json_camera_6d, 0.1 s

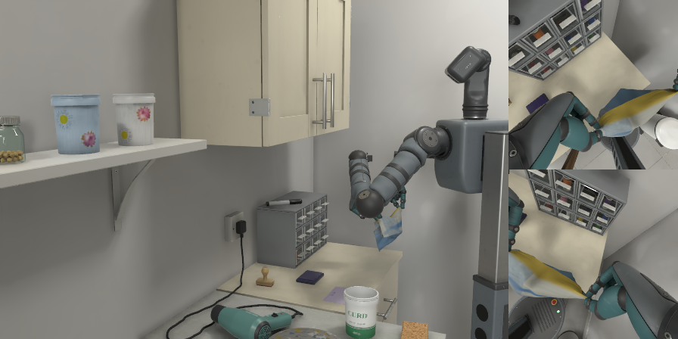R 539 137 1926, 20 96 -22, -71 29 64, 0, tips 16 34 124, 19 47 124, 6 45 62, -10 43 56, -22 42 51. L 416 165 1781, 65 76 -4, 60 -55 -59, 0, tips 15 -31 125, 17 -46 124, 7 -45 63, -10 -43 56, -22 -42 51. Camera 621, -1 -99 -15
{"right": {"position": [0.539, 0.137, 1.926], "rotation": [-0.673, -0.028, -0.739, -0.713, 0.291, 0.638], "gripper": 0.000, "thumb": [0.016, 0.034, 0.124], "index": [0.019, 0.047, 0.124], "middle": [0.006, 0.045, 0.062], "ring": [-0.010, 0.043, 0.056], "little": [-0.022, 0.042, 0.051]}, "left": {"position": [0.416, 0.165, 1.781], "rotation": [0.470, -0.358, 0.807, 0.595, -0.546, -0.589], "gripper": 0.000, "thumb": [0.015, -0.031, 0.125], "index": [0.017, -0.046, 0.124], "middle": [0.007, -0.045, 0.063], "ring": [-0.010, -0.043, 0.056], "little": [-0.022, -0.042, 0.051]}}

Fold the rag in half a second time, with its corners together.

{"right": {"position": [0.544, 0.116, 1.914], "rotation": [-0.653, -0.036, -0.756, -0.717, 0.350, 0.603], "gripper": 0.000, "thumb": [0.016, 0.043, 0.121], "index": [0.019, 0.038, 0.121], "middle": [0.006, 0.045, 0.062], "ring": [-0.010, 0.043, 0.056], "little": [-0.022, 0.042, 0.051]}, "left": {"position": [0.427, 0.142, 1.765], "rotation": [0.420, -0.349, 0.838, 0.552, -0.634, -0.541], "gripper": 0.000, "thumb": [0.015, -0.041, 0.122], "index": [0.019, -0.038, 0.121], "middle": [0.007, -0.044, 0.063], "ring": [-0.010, -0.043, 0.056], "little": [-0.021, -0.041, 0.052]}}
